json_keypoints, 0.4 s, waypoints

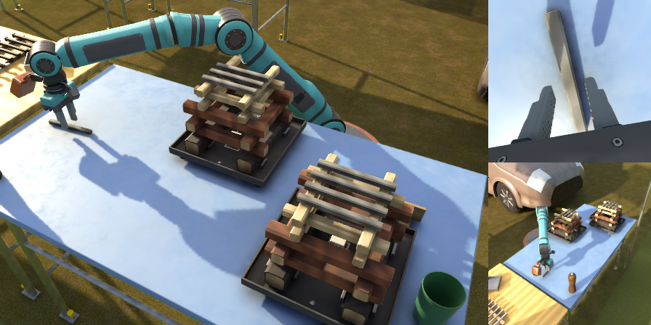R 667 -706 32, 0 0 -100, 100 5 0, 35. Base. Camera 1428 260 849, -67 -30 -68, -41 91 -1
{"arm": {"points": [667.3, -706.1, 151.6, 639.3, -707.6, 31.7, 694.5, -704.8, 31.5]}, "base": [0.0, 0.0, 0.000]}

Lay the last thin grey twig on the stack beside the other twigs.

{"arm": {"points": [667.4, -708.4, 134.8, 639.6, -710.0, 14.9, 694.7, -707.2, 14.7]}}
